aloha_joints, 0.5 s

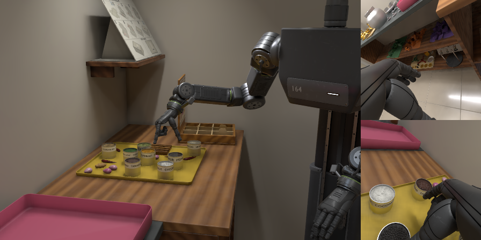R joints -42 33 50 115 72 -63 -1, 297 -479 110, 10 33 -94, 96 -29 0, 61, tips 12 -10 103, 13 89 104, 5 37 63, -9 33 55, -18 32 50. L joints -7 54 -58 135 -16 -67 68, 267 150 4, 0 0 -100, -98 18 0, 81, tips 13 10 103, 18 -89 104, 3 -90 105, -11 -90 102, -24 -88 86. Torso joints 832. Base. Camera 1141 583 521, -63 -74 -24, -76 65 0
[-0.119, 0.936, -1.020, 2.358, -0.274, -1.165, 1.182, 1.00, 0.013, 0.010, 0.103, 0.018, -0.089, 0.104, 0.003, -0.090, 0.105, -0.011, -0.090, 0.102, -0.024, -0.088, 0.086, -0.731, 0.572, 0.866, 2.006, 1.259, -1.091, -0.017, 0.75, 0.012, -0.010, 0.103, 0.013, 0.089, 0.104, 0.005, 0.037, 0.063, -0.009, 0.033, 0.055, -0.018, 0.032, 0.050, 0.832, 0.000, 0.000, 0.000]

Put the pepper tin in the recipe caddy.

[-0.119, 0.935, -1.020, 2.356, -0.274, -1.164, 1.182, 1.00, 0.013, 0.010, 0.103, 0.018, -0.089, 0.104, 0.003, -0.089, 0.105, -0.011, -0.090, 0.102, -0.024, -0.088, 0.086, -0.803, 0.452, 0.852, 2.204, 0.964, -1.080, 0.169, 0.61, 0.012, -0.001, 0.105, 0.013, 0.079, 0.106, 0.005, 0.037, 0.063, -0.009, 0.034, 0.055, -0.017, 0.032, 0.050, 0.832, 0.000, 0.000, 0.000]
